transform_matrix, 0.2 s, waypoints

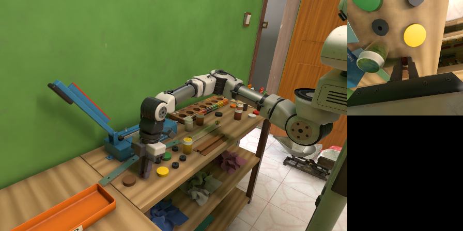R 595 385 18, 1 20 -98, -100 -1 -1, 15. Base. Camera 149 743 495, 61 -67 -42, -73 -68 4
matrix: 0.016 -1.000 0.008 0.595 -0.980 -0.014 0.197 0.385 -0.197 -0.011 -0.980 0.018; gripper: 0.015
base: 0.000 0.000 0.000

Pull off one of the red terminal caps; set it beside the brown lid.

matrix: 0.016 -1.000 0.008 0.595 -0.980 -0.014 0.197 0.385 -0.197 -0.011 -0.980 0.014; gripper: 0.008
